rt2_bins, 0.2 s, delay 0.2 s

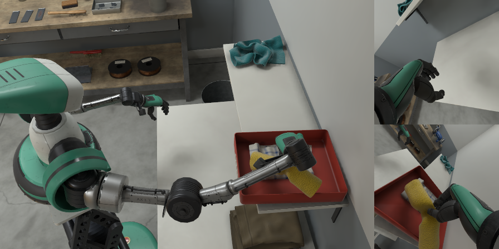R 576 -427 1335, 24 -1 -97, 37 93 8, 4, tips 24 31 125, 19 52 126, 5 46 125, -12 47 121, -28 49 109. L 449 253 996, 14 0 -99, -99 -1 -14, 43, tips 15 -18 124, 21 -76 125, 4 -76 125, -12 -76 121, -27 -78 110. Base. Camera 32 -877 2241, 30 60 -74, 87 -50 -6

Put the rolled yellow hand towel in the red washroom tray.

0 128 128 128 128 128 128 255 128 128 128 128 128 128 128 128 128 128 128 128 128 128 128 128 128 128 128 128 128 140 128 128 128 128 128 128 128 128 128 128 128 128 128 128 128 128 128 128
